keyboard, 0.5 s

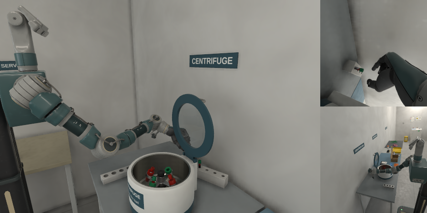R 129 459 894, 46 56 -69, 82 2 57, 16, tips 15 25 124, 15 69 125, 6 43 74, -10 40 66, -22 39 60. Base. Camera 605, -1 25 97, 100 3 0

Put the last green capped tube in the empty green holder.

> d44 f16 s33 x1
